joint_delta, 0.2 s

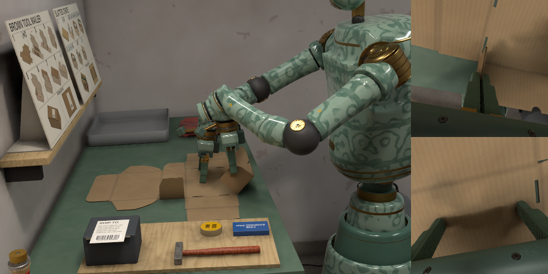R joints 69 10 -73 68 84 -102 87, 569 -50 16, 15 -1 -99, -2 -100 0, 109. L joints 66 24 -61 93 116 -137 108, 482 122 86, -9 1 -100, -3 -100 -1, 2. Torso joints 304. Base. Camera 630 1681 641, -4 -96 -28, -100 6 -5

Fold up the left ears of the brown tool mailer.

R494483485468483505489501 L500499501495498501495502 T499 B500500500
